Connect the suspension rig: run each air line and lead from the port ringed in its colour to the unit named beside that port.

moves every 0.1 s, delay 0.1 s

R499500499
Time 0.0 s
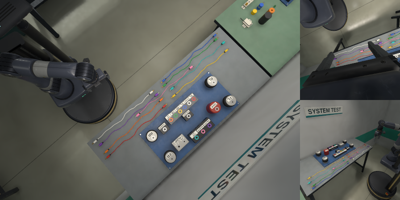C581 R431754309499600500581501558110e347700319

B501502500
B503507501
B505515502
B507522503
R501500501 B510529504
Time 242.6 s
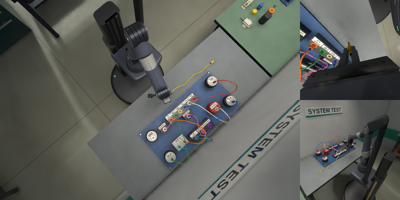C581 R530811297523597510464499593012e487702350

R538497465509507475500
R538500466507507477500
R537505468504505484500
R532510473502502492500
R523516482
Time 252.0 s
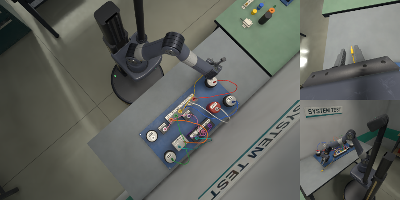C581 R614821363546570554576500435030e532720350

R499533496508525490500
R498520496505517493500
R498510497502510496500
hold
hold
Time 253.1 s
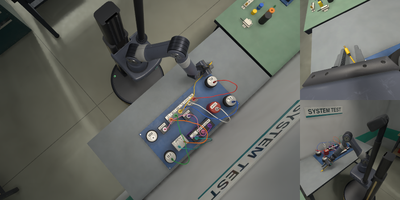C581 R614834362570558542551500414030e537724349

hold
R499499499
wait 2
R499501503
R499503506500499500500
R499507509500497500500
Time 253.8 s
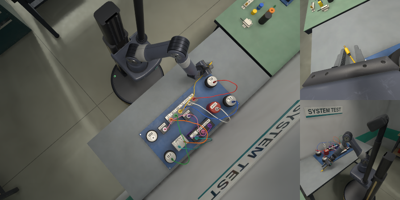C581 R614834362570558542551500414030e537724349

R500511510500496499500
R500513509500497499500
R500513506501497500500
R499509503
R498505501500499500500
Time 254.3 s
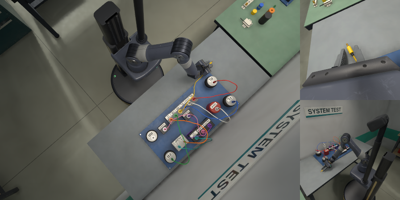C581 R614841367568557546556500417030e543730349

hold
hold
R499500500500500500471
hold
hold
hold
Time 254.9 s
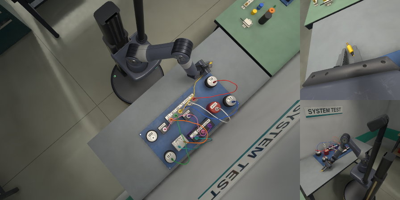C581 R614841367568557547557500418014e543730349

hold
hold
hold
hold
hold
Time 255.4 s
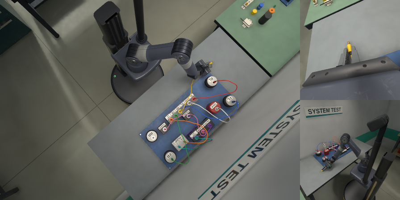C581 R614841367568557547557500418012e543730349

hold
hold
R499499499
R499492500498497502500
R499481500497494505500
R498465500494491507500
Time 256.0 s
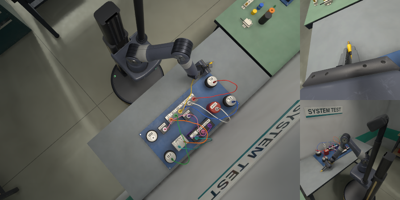C581 R614839367565559548559500419012e540727350

R497452500492488509500
R496442498491486510500
R493437493490486510500
R488437487489487510500
R483440482489487509500
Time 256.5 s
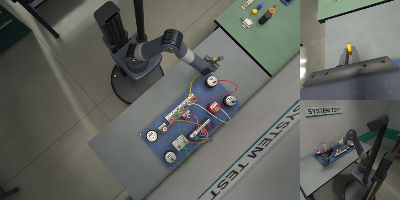C581 R613814366545574550574500433012e526715354

R478445477489486508500
R474449471489486508500
R470457465488486507500
R465463459488486507500
R462471456488486506500
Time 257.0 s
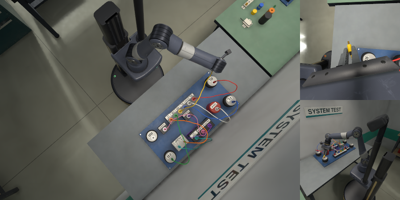C581 R602785352522589540588499453012e513708356

R460478453487486505500
R458486451487486505500
R457492450487486504500
R457496450487485503500
R457500450486485503500
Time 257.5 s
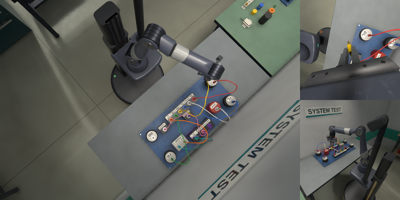C581 R579774324505598519598499479012e502704354

R458503450486486502500
R457506450486486501500
R457507449486486501500
R458507450486486500500
R458508450487485499500
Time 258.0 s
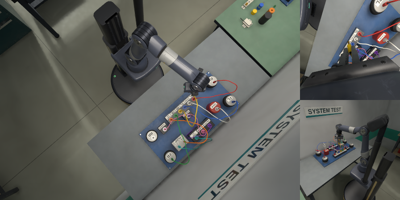C581 R559775299501600497600499502012e494702355

R459508450487485498500
R459509450486486498500
R458510450486486497500
R458512451487486496500
R458513450487486496500
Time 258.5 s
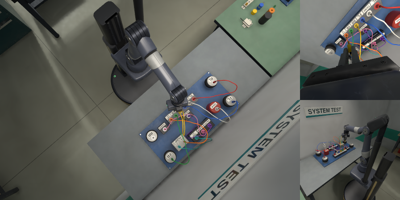C581 R537779273509596474596499528012e486701356

R459516451487486495500
R460518452487486494500
R461523452488487494500
R463527454490489495500
R468535461493492496500
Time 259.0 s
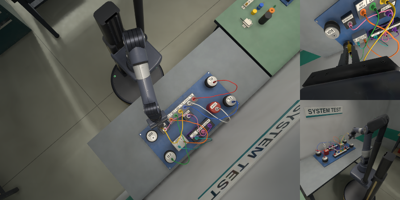C581 R513789244529586457584499554012e482704343

R474540470496496498500
R484539482498499499500
R493532493
R498520499
R500509500
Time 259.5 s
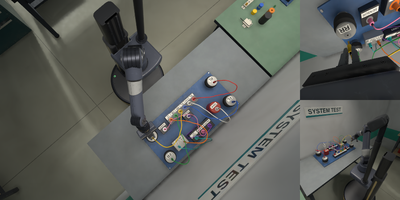C581 R504807233534582454581499558012e480709328

R500503501
R500502501
R500502501
hold
hold
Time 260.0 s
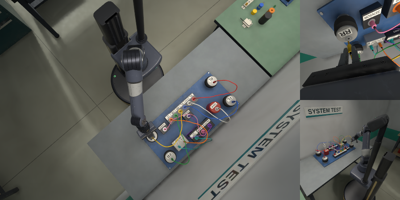C581 R504809233534582454581499558012e480709327

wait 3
R500500501
hold
hold
R500499501
hold
R500500500
R502503499
R503505498
R502506499
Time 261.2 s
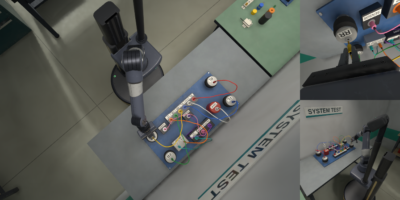C581 R505810233534582454581499558012e481710326

R501506500
R500506501
R500506501
R500506501
R500506500
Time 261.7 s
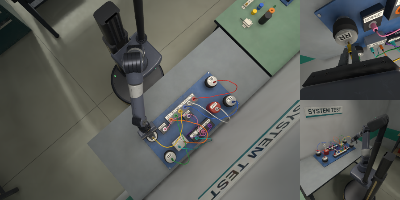C581 R505813233534582454581499558012e481711325

R500506500
hold
hold
R500509500501500501500
R500514500
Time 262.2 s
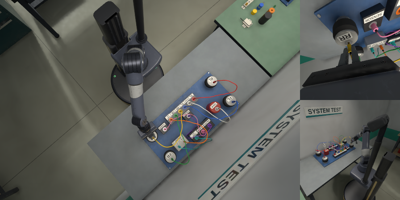C581 R505814233534582454581499558012e481711324

R500516500502500501500
R500519501
R500520501503500502500
R501521501
R501517501504500502500
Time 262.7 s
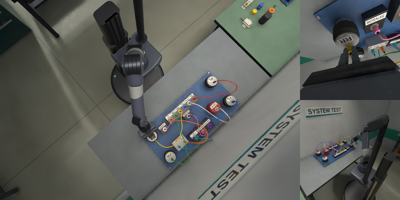C581 R505816232534582453582500558012e481712323

R500516501
R500512501503500501500
R500507501502500501500
R500502501
R500498502501499500500
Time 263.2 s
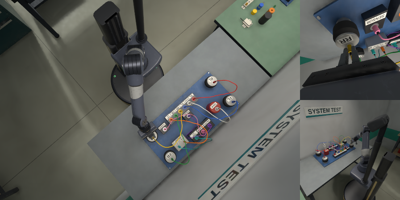C581 R505816232533582453582500558012e481712323

R500497502
hold
hold
R500499501500500500500
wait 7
R500499501500500500514
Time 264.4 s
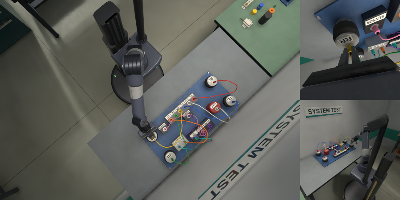C581 R505816233534582454581500558012e481712323

hold
hold
hold
R499498501500500500514
R496491505
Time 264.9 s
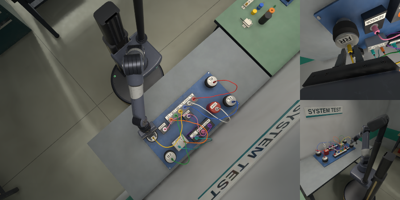C581 R505816233534582454581500558035e481712323

R493482510
R489469515
R486459518
R482452518502500501500
R476450518505500503500
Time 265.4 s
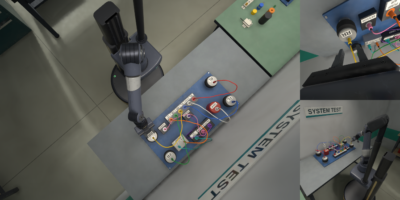C581 R500801239533582454581499558040e479706334

R467456520508500506500
R458462524510500508500
R456468525511500508500
R459473523511500508500
R466480519511500508500
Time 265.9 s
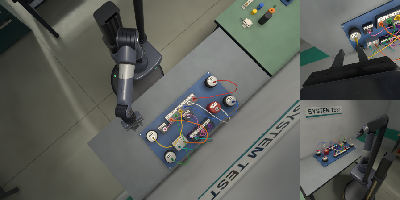C581 R480779251523592468581500558040e476702350

R475488514509500507500
R487497507506500505500
R495502502504500503500
hold
hold
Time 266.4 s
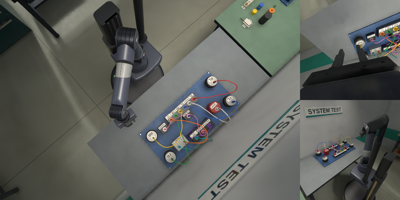C581 R471776256515597479581500558040e475702350

hold
hold
hold
hold
hold
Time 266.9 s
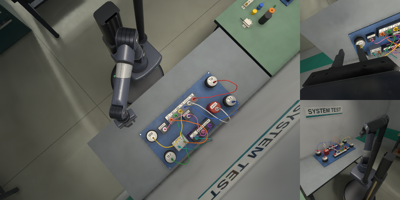C581 R471776256515597479581500558040e475702350

hold
hold
hold
hold
hold
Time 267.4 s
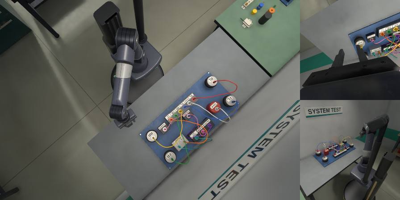C581 R471776256515597479581500558040e475702350

done
